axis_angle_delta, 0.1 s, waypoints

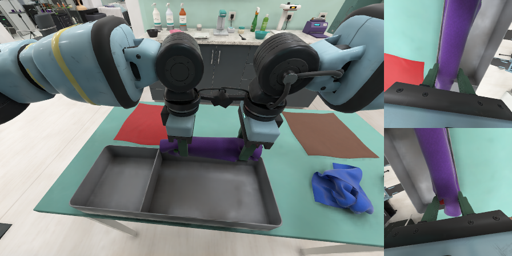R 420 -131 977, 1 0 -100, 99 -10 1, 43. L 433 17 975, 0 0 -100, -99 11 0, 43. Base. Head 0 46. Camera 210 -1 1265, 70 0 -72, 0 -100 0

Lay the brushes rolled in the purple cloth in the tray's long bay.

right position: -6.0 1.0 -1.0; rotation: 0.20 0.58 0.79 0.7; gripper: 4.1
left position: -6.0 1.0 -1.0; rotation: -0.04 0.36 0.93 0.8; gripper: 4.1
base: 0.1 -0.1 0.0
head: -0.3 0.0
